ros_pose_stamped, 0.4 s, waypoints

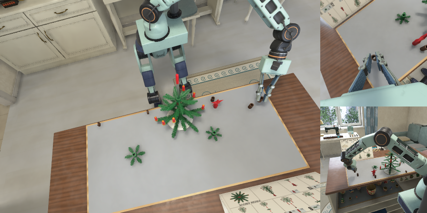R 562 382 101, 52 -25 -81, -44 -90 0, 17. Camera 842 -82 849, -44 -1 -90, 23 97 -13
pose: {position: {x: 0.5622, y: 0.3817, z: 0.1015}, orientation: {x: 0.928, y: -0.212, z: 0.297, w: 0.068}}
gripper: {position: 0.0167}

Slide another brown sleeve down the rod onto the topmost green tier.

pose: {position: {x: 0.5576, y: 0.2863, z: 0.2137}, orientation: {x: 0.950, y: -0.078, z: 0.299, w: 0.030}}
gripper: {position: 0.0001}
